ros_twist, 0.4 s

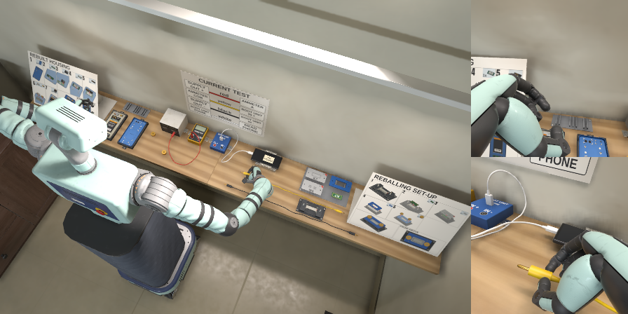R 406 -428 40, 1 57 -82, 100 -2 0, 3, tips 15 27 90, 15 48 92, 5 37 55. L 342 322 263, 39 -57 -73, -86 -51 -6, 14, tips 14 -21 91, 14 -58 92, 5 -36 62. Base. Camera -303 -631 1592, 44 17 -88, 37 -93 1

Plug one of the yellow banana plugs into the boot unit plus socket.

right_twist: {linear: {x: -0.088, y: 0.188, z: 0.072}, angular: {x: -0.48, y: 0.01, z: 0.01}}
right_gripper: {position: 0.000}
right_thumb: {thumb_x: 0.002, thumb_y: 0.008, thumb_z: -0.001}
right_index: {index_x: 0.002, index_y: -0.010, index_z: -0.003}
right_middle: {middle_x: 0.000, middle_y: 0.001, middle_z: -0.005}
left_twist: {linear: {x: -0.002, y: 0.000, z: 0.001}, angular: {x: 0.00, y: 0.00, z: 0.00}}
left_gripper: {position: 0.014}
left_thumb: {thumb_x: 0.000, thumb_y: 0.000, thumb_z: 0.000}
left_index: {index_x: 0.000, index_y: 0.000, index_z: 0.000}
left_middle: {middle_x: 0.000, middle_y: 0.000, middle_z: 0.000}
cmd_vel: {linear: {x: 0.000, y: 0.000}, angular: {z: 0.000}}
